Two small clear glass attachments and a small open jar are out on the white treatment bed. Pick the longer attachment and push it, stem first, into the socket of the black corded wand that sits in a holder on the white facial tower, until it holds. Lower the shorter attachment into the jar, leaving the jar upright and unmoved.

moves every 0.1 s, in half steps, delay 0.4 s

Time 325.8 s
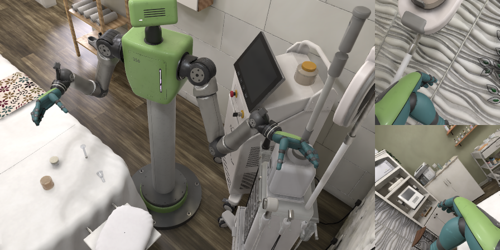C547 R374743485546516413411502454096t515488623i521606624m504606625r487607622l472604602e393800591 L600719412502526403405530506096t515512623i521394624m504394625r487393622l472396602e548791488

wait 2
Li501500500r500511501l500502501
Li502500500m501500500r500542494l502524507
Lm502500500r502564467l506554496
Lr503552448l507562468
Li501500500r502525456l504539454
Ll502512462
Lr500500495l500500484
Lr500499495l501500495
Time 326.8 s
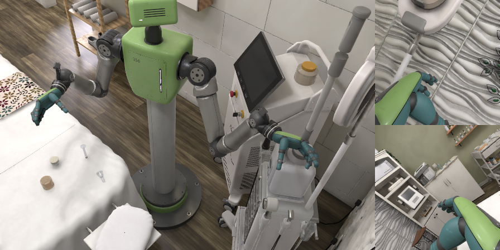C547 R374743485546516412411502454096t515488623i521606624m504606625r487607622l472604602e393800591 L600719412502526403405530506096t515512623i523395624m505394625r488449604l476436606e548791488

hold
Ri501500500r500489501l500498501
Ri502500500m501500500r500458494l502476507 Ll500499499
Rm502500500r502436467l506446496
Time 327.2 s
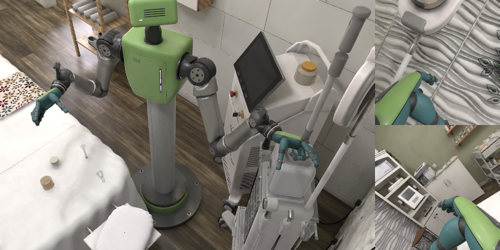C547 R374743485546516412411502454096t515488623i521606624m504606625r487607622l472604602e393800591 L600719412502526403405530506096t515512623i524395624m506394625r490461570l478462562e548791488

Rm502500500r503448447l507438468
Ri501500500r502475456l504461454
Rl502488462
Rl500500484
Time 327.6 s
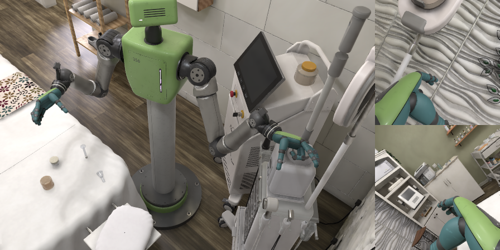C547 R374743485546516412411502454096t515488623i522605624m504606625r487578620l473590608e393800591 L600719412502526403405530506096t515512623i524395624m506394625r490460567l479461560e548791488

Ri500498501r500501495l501501494
R498506503t500506501i500491501m500494500
R498516508502500501500t500511501i500486501m500488500
R496534516505500503500t500511501i500488500m500488500
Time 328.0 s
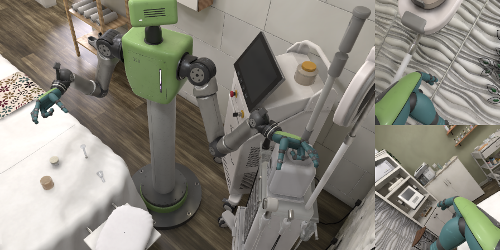C547 R374743485546516412411502454096t515488623i524605624m506606625r490539571l478538565e393800591 L600719412502526403405530506096t515512623i524395624m506394625r490460566l479461560e548791488

R495552525507500504500t500513500i500490499m500488500
R494566535509500505500t500513500i500489500m500488500
R490580545512500507500t500513500i500488500m500488500
R491590552514500508500t500513500i500487500m500488500
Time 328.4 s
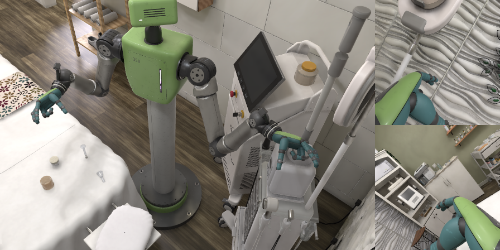C547 R373745486546517413411502454085t515496624i524594626m506598625r490540567l479539559e395800595 L600719412502526403405530506096t515512623i524395624m506394625r490460566l479461560e548791488

R493594556514500508500t500511500i500488500m500488500
R495592557514500508500t500510500i500495500m500489500
R496590560514500508500t500503500i500496500m500495500
R497590561514500508500t500502500m500496500
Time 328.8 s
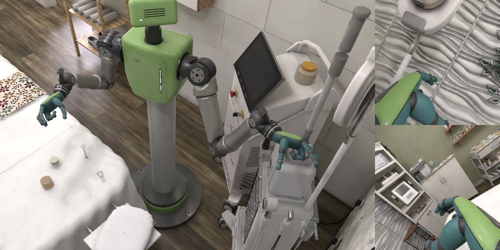C547 R371761494545526414411501454056t515511624i524580625m506583625r490540567l479539559e404796614 L600719412502526403405530506096t515512623i524395624m506394625r490460566l479461560e548791488

R500590560514500508500t500499500i500499500m500499500
R503592559514500508500t500507499i500497500m500495499r500500498l500500499
R505590556512500507500t500502500i500499500m500499500r500500499l500499500
R507594552513498505500t500506499i500497499m500497499l500499500
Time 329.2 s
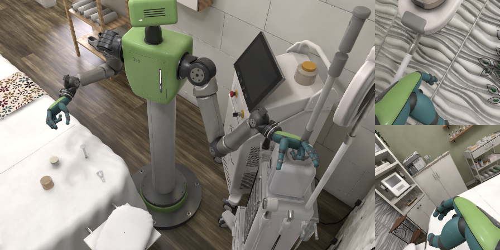C547 R370782508543537418411501454036t515520624i524572625m506572625r490540567l479539559e412785633 L600719412502526403405530506096t515512623i524395624m506394625r490460566l479461560e548791488

R510596547515498506500t500499500i500501500m500502500r500500501l500500501
R512596535514500508500e506486513
R515592522512500507500
R514582508510500506500
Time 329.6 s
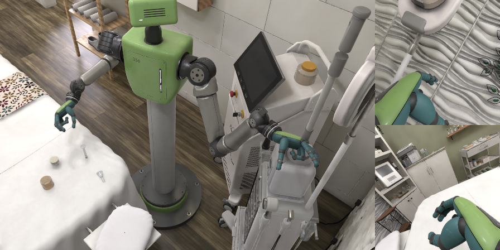C547 R371802521541547422411500454030t515524624i524569625m506569625r490540565l479539559e413773645 L600719412502526403405530506096t515512623i524395624m506394625r490460566l479461560e548791488

R511564497507500504500
R511548493
R506530494502500501500
R502516497
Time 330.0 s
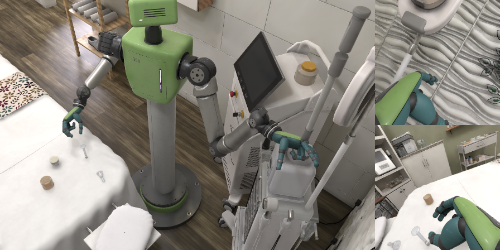C547 R374823528538556427411500454032t515523624i524570625m506570625r490540566l478539560e413772646 L600719412502526403405530506096t515512623i524395624m506394625r490460566l479461560e548791488

hold
R500502500
hold
hold
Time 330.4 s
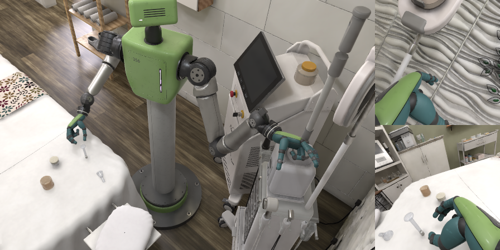C547 R375833526537559428411500454032t515523624i524570625m506571625r490540566l478539560e413775643 L600719412502526403405530506096t515512623i524395624m506394625r490460566l479461560e548791488

R503498495t500504500i500495500m500496500
R508496491
R515492481i500496500m500496500
R522488469t500503500m500499500r500500499
R525488461t501512497i499494498m500495498r500500498l500500498
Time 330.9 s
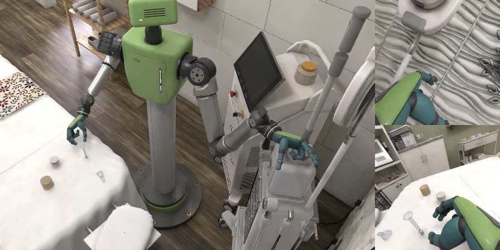C547 R376833526537559428411500454031t515524624i524569625m506570625r490540566l478539560e414776643 L600719412502526403405530506096t515512623i524395624m506394625r490460566l479461560e548791488

R524492463t500499500i500499500m501500500r500501500l501500500
R521494468t500506498i500496499m500496499r500501499l501500499e527522474
R516496472t499494502i501503501m500502501r500500501l500500501e510514483
R512500479t500503500i500499500m500499500r500500499l500500499e503510486
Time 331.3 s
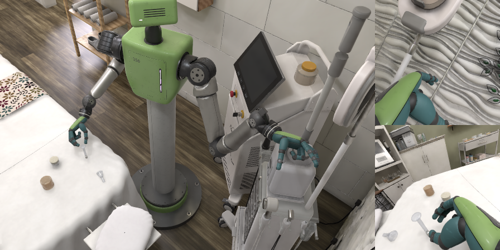C547 R380831520537559428411500454020t515530624i523564625m506566625r490540566l478539559e424782637 L600719412502526403405530506096t515512623i524395624m506394625r490460566l479461560e548791488

R507500488t500496502i500503501m500502501r500500501l500500501e500506493
R503500495e497502498
Re496500500
hold
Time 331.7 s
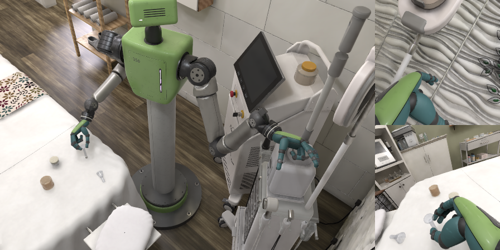C547 R384830514537559428411500454018t515530624i524563625m506565624r490540566l479539559e428786632 L600719412502526403405530506096t515512623i524395624m506394625r490460566l479461560e548791488

hold
R500500500t500505500i500496500m500497500 L489506499500502500500t500497501i500506501m500503500
Rt500507500i500495500m500496500e491498504 L477514496502506501500t500491501i500512501m500509500
Ri500494500m500495500 L463526493501510503500t500488501i500514501m500512500
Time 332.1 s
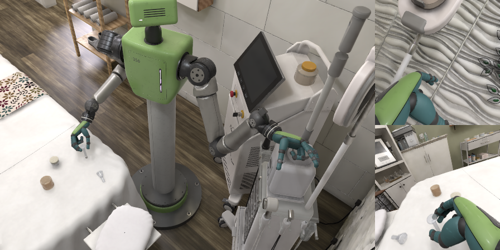C547 R384830513537559428411500454021t515529625i523565625m506565625r490540566l479539560e428787632 L600719412502526403405530506096t515512623i524395624m506394625r490460566l479461560e548791488

Rt500506500i500494500m500495500 L448536491501512503500t500488500i500512500m500512500
Rt500505500i500494500m500495500 L430544490502516504500t500489500i500511500m500512500
Rt500505500i500494500m500495500 L418550490502518504500t500488500i500511500m500512500
Rt500500499i500499499m500495500 L410554492501520505500t500486500i500511500m501512500e460530551
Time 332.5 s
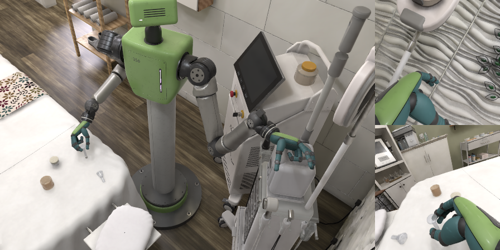C547 R384830513537559428411500454013t515533625i524561626m506562625r490540566l479539560e427786632 L597721412499526403405530509090t515506624i524404626m506400625r490460566l479461560e547792489

Rm500495500 L408554496503522506500t500488500i500512500m501512500e492528571
R500500500t500507498i499495498m500500499 L406552499504522505500t500489500i500511500m500512500e525524586
R500498500t500513497i499494499m500499499r500500498l500500499 L407552502502522504500t500490500i500506500m500510500e543516589
R500490500t500514497i499493499m500498498r500500497l501500497e496498502 L407550505501522505500t500498500i500503500m500505500e545510583
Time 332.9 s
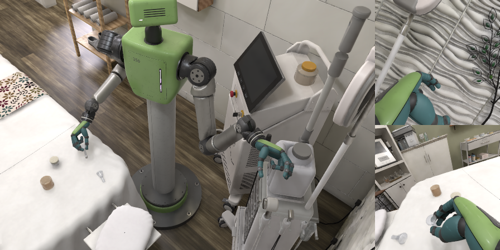C547 R384830513537559428411500454005t515536626i524557626m506556626r490540566l479539560e427786632 L578733409485527405406526523056t515489624i524420626m506417625r490460566l479461560e535799499

R501480498t501512497m500496498e494496506 L408548507503522506500t500497500i500501500m500503500e535504571
R501464498500498500500m500495498r500500497e487492511 L406546511504522505500t500500499i500502500e527502562
R502446497500496500500t503511497r500500497l501500497e482492511 L406546515504522505500t500494499i500504499m500503499r500500498l500500499e525498558
R504426489500490500500e473494507 L406546520501522505500t500499500i500501500m500501500r500500499l501500500e528496555
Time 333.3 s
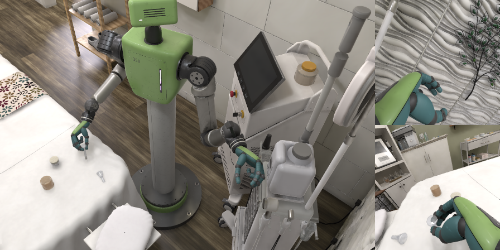C547 R384830513537559428411500454004t514537625i524556626m506557626r490540565l479539559e427786632 L559743410471528409410523536034t515478624i524430626m506429625r490460566l479461560e540803513

R509412480502484501500t503512496m499494497r500500497e456500500 L405544522501522505500t500496500i500502500m500502500l500500499e521494549
R517408466502478501500t502514495i498493497r500500497l500500498e446512485 L405540524504520505500t500501500i500498500m500499500r500500501l500500501e517494539
R525410452502476501500t502515495i498492497m499494497l500500498e439524465 L408538528504520505500m500499500e514494536
R534420437502476501500t503515495r500501497l500500498e436538438 L409538531502522504500t500501500e516494532
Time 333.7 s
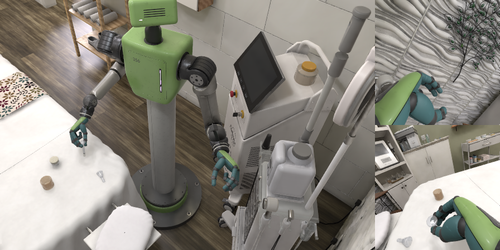C547 R385818512540559430413500450003t515537625i524555626m507557626r490540561l479539555e423784635 L535754414454528416416518552028t515475624i524433625m506432625r490460565l479461559e547803530

R542432423501476503500l500501498e436546415 L407538534501522505500e513494530
R547452414501478503500e440548399 L408536535503522506500e514492524
R552466405502476501500e446544384 L408536540504522505500e514494520
R554480402502476501500r499501499l500501499 L409534542502522504500e514494515
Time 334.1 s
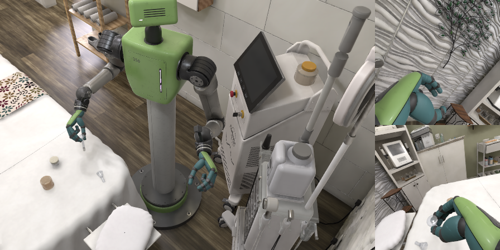C547 R391798502551561439423500436003t514538625i524555626m506556625r490540558l479539553e410790626 L514763420441528425425514565030t515476624i524431625m506431625r490460566l478461560e549802538

R554488402502476501500 L410534545502522504500e511494513
R552494410502478501500 L411532546503522506500e501498514
R549498415500480500500r500502499l500501500 L410532548503522506500e503498506
R541502429500484500500 L412532549502520504500e500498507
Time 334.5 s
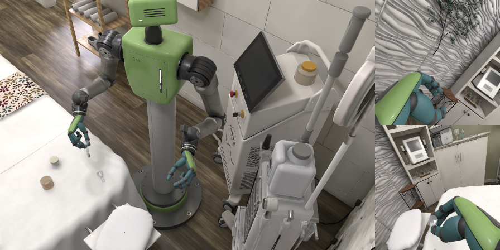C547 R402791482560562449435500424003t515538625i524555626m506556625r490541557l479541551e399799602 L493771429429527435435510576030t515475624i524431625m506431625r490460566l478461560e551801543

R531502446502488501500 L416532551502520504500e501500503
R522502462500492500500 L414534554503522506500e500500500
R514502476499494502500 L415536553503522506500e501500494
R506500490 L416538554502522504500e498502492
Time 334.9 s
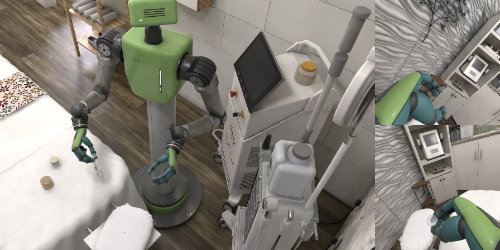C547 R413790465566563459448500415003t515538625i524555626m506556625r490543556l478542551e395802580 L473778440419525448447506585030t515475624i524431625m506431625r490460566l478461560e550801546

L420540551502522504500e498504487
L425544547502520504500e494504487
L434546538502516504500e492504486
L447548528e491504483
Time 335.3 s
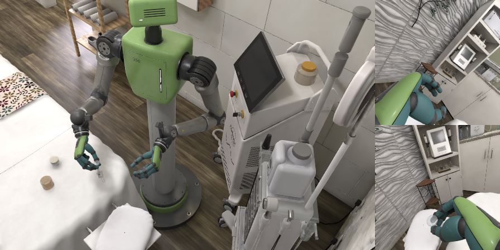C547 R416791459567564463452500412003t515538625i524555626m506556625r490543556l478542551e395802574 L453785452410523462461502592030t515475624i524431625m506431625r490460566l478461560e549801546

L463544516e492504486
L477534508500502500500e490504494
L486524504e490502501
L494512499
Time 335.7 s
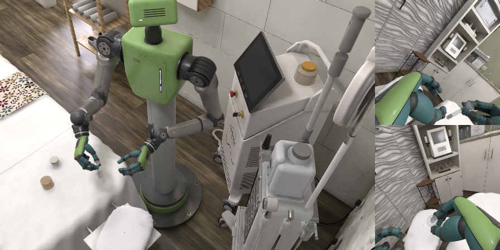C547 R416791459567564463452500412003t515538625i524555626m506556625r490543556l478542551e395802574 L438795461406521472472500596030t515475624i524431625m506431625r490460566l478461560e547802543

hold
hold
L502500501
L500500500t500498500i500502500m500502500
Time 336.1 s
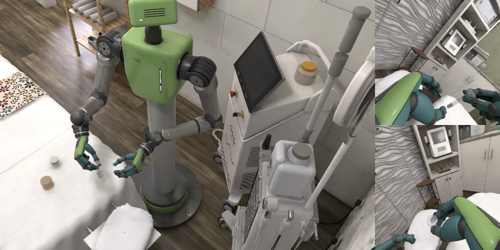C547 R416790459567564463452500412003t515538625i524555626m506556625r490543556l478542551e395802574 L435801462406521473472500596030t515475624i524431625m506431625r490460566l478461560e545803543

L492502498t500496500i500504500m500505500
L481502494497500501500
Rt504514495m500493496 L465502489494500499500i500504500m500504500
L454502488492500498500t500500501i500501500m499500500
L450504487493500500500t500497500i500501500m500502500r500500499l501500499e448508494
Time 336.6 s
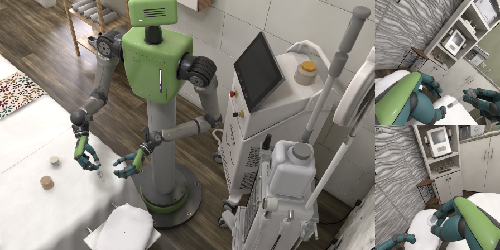C547 R416790459567564463452500412003t515538625i524555626m506556625r490543556l478542551e395802574 L434801462406521473472500596026t515474624i524433625m506433625r490460566l478461560e544803543

L452504487493500500500t500500501i500501500m500501500r500500499l501500500e458508481
L460502489t500498500e471506470
L471500490496500500500t500494498i500503499m500503499r500500499l500500499e479504476
L481498494t500499500i500501500m500499500r500500501l500501500e483502490
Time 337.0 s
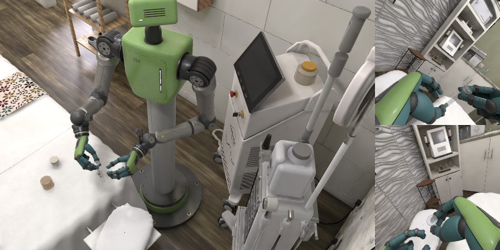C547 R416791459567564463452500412003t516538625i524555626m507556625r490543556l478542551e395802574 L426801460406520472473504596021t515472624i524436625m506436625r490460566l478461560e537804542

L488500498m500499500l500501500e488500498
L494500499i500499501r500500501l500500501e494500499
Le498500499
hold
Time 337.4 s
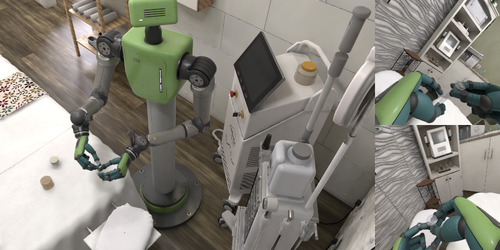C547 R416791459567564463452500412003t516537625i524555626m507556625r490543556l478542551e395802574 L418802457406519472473508596014t515467623i524438625m506438625r490460565l479461559e529806537

hold
Lt500494500i500506500m500504500
hold
Lt500494500i500506500m500505501
Li500506499m500505500
Lt500500499i500506500m500505500
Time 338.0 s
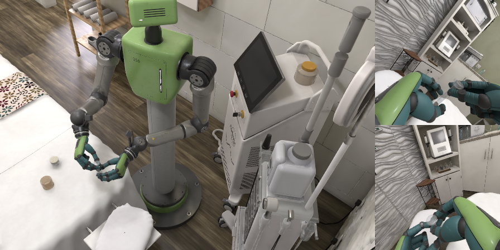C547 R416791459567564463452500412003t516537625i524555626m507556625r490543556l478542551e395802574 L417802457406519472473508596018t515470625i524437626m506436625r490460566l478461560e528806537

Rt502515495m499494497 Li500501500m500506500
Lt500495499i499502499m500501499
Lt501489497i499503498m500501498r500500498l501500498
Lt501485496i499505498m500502498r500500497l501500497
